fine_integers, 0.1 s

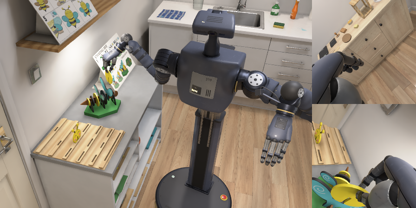R -5 -641 277, 13 -11 -99, 83 -52 17, 0, tips 15 39 124, 17 56 125, 7 45 63, -10 43 56, -22 42 50. L 421 358 457, 0 0 -100, -100 0 0, 96, tips 15 12 123, 21 -106 124, 4 -106 125, -13 -107 122, -28 -104 102. Base. Camera 1286 347 1223, -71 -36 -60, -46 89 2
-477,-64140,27724,26077,14393,935,0,1530,3939,12400,1677,5555,12514,657,4506,6294,-999,4335,5555,-2200,4213,5044,42138,35841,45726,22215,-22206,12,9600,1508,1204,12307,2107,-10567,12423,400,-10621,12530,-1251,-10690,12154,-2811,-10439,10221,0,0,0

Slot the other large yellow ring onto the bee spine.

-1202,-64186,24595,26111,14495,925,0,1648,5211,12004,1817,4416,12130,655,4509,6286,-1011,4360,5547,-2162,4214,5035,42204,35813,45709,22219,-22210,1,9600,1508,1204,12307,2107,-10567,12423,400,-10621,12530,-1251,-10690,12154,-2811,-10439,10221,-2,-11,3
